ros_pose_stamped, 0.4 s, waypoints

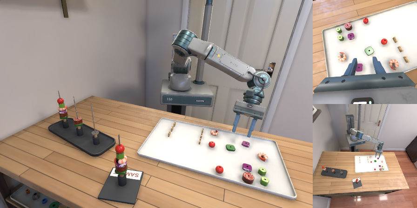R 621 225 67, 49 -30 -82, -52 -85 0, 47. Camera 1259 -88 471, -90 -5 -42, -7 100 3
pose: {position: {x: 0.6207, y: 0.2249, z: 0.0674}, orientation: {x: 0.919, y: -0.257, z: 0.288, w: 0.081}}
gripper: {position: 0.0467}

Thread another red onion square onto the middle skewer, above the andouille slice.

pose: {position: {x: 0.6211, y: 0.2555, z: 0.0657}, orientation: {x: 0.919, y: -0.250, z: 0.293, w: 0.079}}
